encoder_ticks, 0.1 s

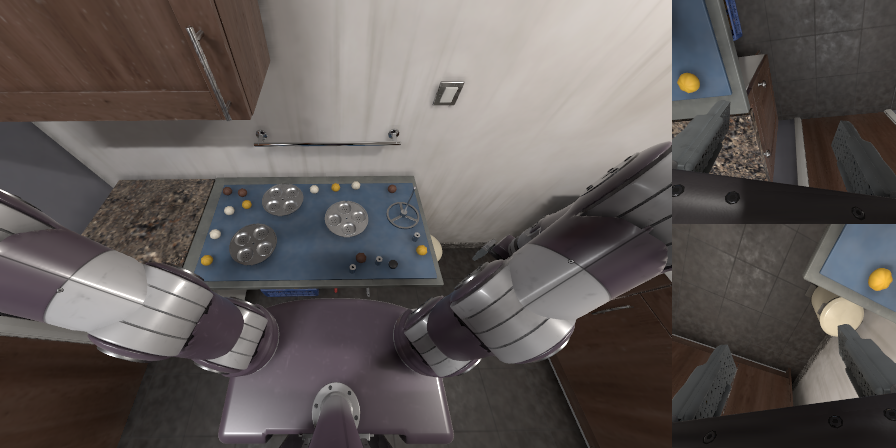R joints 55 6 23 121 0 25 -2, 241 -443 1135, 6 -7 -100, 80 59 0, 94. L joints 73 10 17 124 1 24 0, 153 489 1134, 3 8 -100, -96 29 -1, 94. Torso joints 870. Base. Head 0 57. Camera 10 0 1732, 54 0 -84, 0 -100 0
2671,2120,2305,3421,2053,2333,2030,94,2879,2164,2240,3454,2056,2324,2045,94,870,0,0,2048,2049,2701

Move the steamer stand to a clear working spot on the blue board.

2670,2120,2305,3421,2052,2333,2032,94,2860,2169,2244,3448,2056,2304,2047,88,870,0,0,2048,2051,2701
